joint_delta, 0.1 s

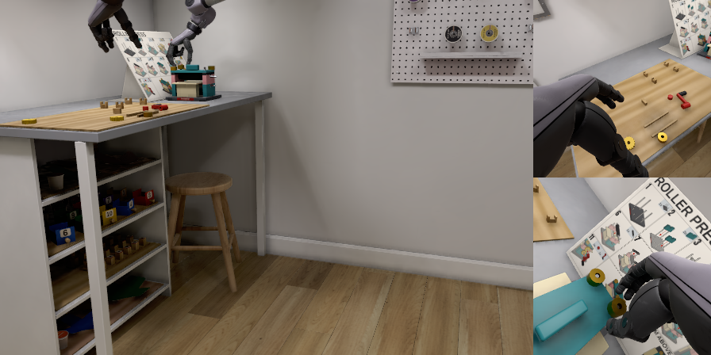R joints -10 43 83 70 -46 -46, 386 -500 939, -1 -1 -100, 89 46 -1, 38, tips 15 20 124, 23 74 126, 5 73 125, -11 40 66, -27 38 59. L joints -55 15 135 38 -46 -7, 160 200 1010, -12 -41 -90, -98 22 3, 96, tips 15 10 124, 26 -104 125, 5 -104 126, -11 -40 66, -27 -38 59. Torso joints 774. Base. Camera -689 1386 998, 34 -91 -24, -94 -35 -1

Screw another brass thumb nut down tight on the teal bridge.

R611496378611306176500t500500500i500500500m500500500r500500499l500500500 L500500500500500501500t500501500i500500501m500501500r500500500l500500500 B500500500
